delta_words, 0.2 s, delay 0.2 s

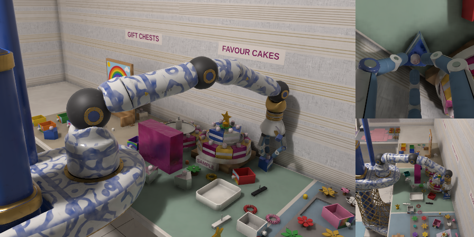R 359 545 1064, 2 100 8, -85 -3 52, 25, tips 0 -21 146, 17 10 146, -17 10 145. Base. Camera 1391, 1 36 93, 100 -2 0

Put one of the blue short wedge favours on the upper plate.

R down 9 tipaway 0 close 10t500506500i495498500m505498500 B500500500
